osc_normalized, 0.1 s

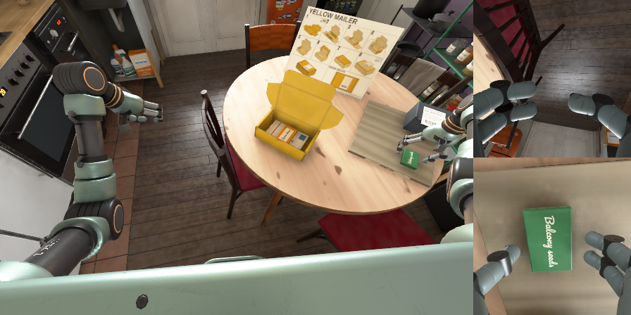R 469 -698 803, 0 1 -100, 62 78 0, 69, tips 0 -44 146, 12 43 146, -12 42 147. L 596 242 932, 36 -24 -90, 9 97 -23, 29, tips 0 24 129, 12 -23 130, -12 -22 130. Base. Camera 124 -7 1395, 54 -4 -84, -8 -100 0

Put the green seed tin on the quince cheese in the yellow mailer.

[-0.002, 0.001, -0.012, 0.000, 0.000, 0.000, -0.11, 0.000, 0.000, 0.000, 0.000, 0.000, 0.000, 0.000, 0.000, 0.000, 0.000, 0.000, 0.000, 0.000, 0.000, 0.000, 0.53, 0.000, 0.000, 0.000, 0.000, 0.000, 0.000, 0.000, 0.000, 0.000, 0.000, 0.000, 0.000]
